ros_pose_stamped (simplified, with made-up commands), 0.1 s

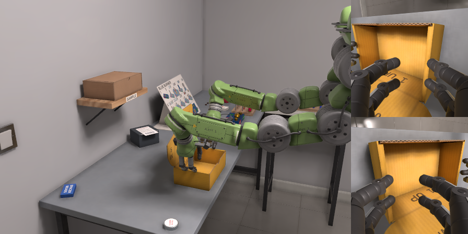R 584 -76 968, 1 55 -84, 1 84 55, 38, tips 19 -32 149, 18 22 146, -18 22 146, -18 -32 150. L 587 113 969, -1 -54 -84, 1 84 -54, 40, tips 17 34 149, 18 -22 147, -18 -22 147, -18 33 149. Base. Camera 193 1173 1525, 38 -87 -31, -92 -40 -2
right_pose: {position: {x: 0.5842, y: -0.0757, z: 0.9682}, orientation: {x: 0.009, y: 0.959, z: 0.285, w: 0.003}}
right_gripper: {position: 0.0380}
right_thumb: {thumb_x: 0.0185, thumb_y: -0.0316, thumb_z: 0.1489}
right_index: {index_x: 0.0184, index_y: 0.0224, index_z: 0.1464}
right_middle: {middle_x: -0.0184, middle_y: 0.0217, middle_z: 0.1463}
right_ring: {ring_x: -0.0184, ring_y: -0.0319, ring_z: 0.1497}
left_pose: {position: {x: 0.5866, y: 0.1132, z: 0.9695}, orientation: {x: -0.006, y: -0.959, z: 0.282, w: 0.001}}
left_gripper: {position: 0.0397}
left_thumb: {thumb_x: 0.0175, thumb_y: 0.0339, thumb_z: 0.1488}
left_index: {index_x: 0.0184, index_y: -0.0218, index_z: 0.1469}
left_middle: {middle_x: -0.0184, middle_y: -0.0222, middle_z: 0.1465}
left_ring: {ring_x: -0.0184, ring_y: 0.0331, ring_z: 0.1493}
base: {forward: 0.0000, left: 0.0000, turn_left: 0.000}

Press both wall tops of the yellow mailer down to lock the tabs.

right_pose: {position: {x: 0.5836, y: -0.0771, z: 0.9745}, orientation: {x: 0.007, y: 0.958, z: 0.286, w: 0.001}}
right_gripper: {position: 0.0424}
right_thumb: {thumb_x: 0.0185, thumb_y: -0.0327, thumb_z: 0.1483}
right_index: {index_x: 0.0184, index_y: 0.0203, index_z: 0.1459}
right_middle: {middle_x: -0.0184, middle_y: 0.0202, middle_z: 0.1458}
right_ring: {ring_x: -0.0184, ring_y: -0.0296, ring_z: 0.1481}
left_pose: {position: {x: 0.5866, y: 0.1126, z: 0.9771}, orientation: {x: -0.007, y: -0.959, z: 0.283, w: 0.002}}
left_gripper: {position: 0.0257}
left_thumb: {thumb_x: 0.0181, thumb_y: 0.0209, thumb_z: 0.1457}
left_index: {index_x: 0.0184, index_y: -0.0133, index_z: 0.1444}
left_middle: {middle_x: -0.0184, middle_y: -0.0148, middle_z: 0.1440}
left_ring: {ring_x: -0.0184, ring_y: 0.0176, ring_z: 0.1452}
